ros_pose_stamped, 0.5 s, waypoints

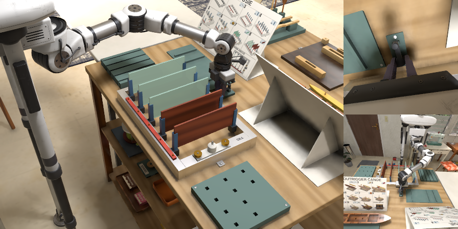R 822 -194 26, 0 0 -100, 0 -100 0, 23. Base. Camera 12 -1184 992, 38 65 -65, 86 -51 0
pose: {position: {x: 0.8225, y: -0.1938, z: 0.0262}, orientation: {x: 1.000, y: -0.002, z: -0.001, w: 0.001}}
gripper: {position: 0.0229}
base: {forward: 0.0000, left: 0.0000, turn_left: 0.000}

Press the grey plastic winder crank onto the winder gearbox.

pose: {position: {x: 0.8213, y: -0.1949, z: 0.0934}, orientation: {x: 1.000, y: -0.002, z: -0.001, w: 0.001}}
gripper: {position: 0.0002}
base: {forward: 0.0001, left: -0.0001, turn_left: 0.000}
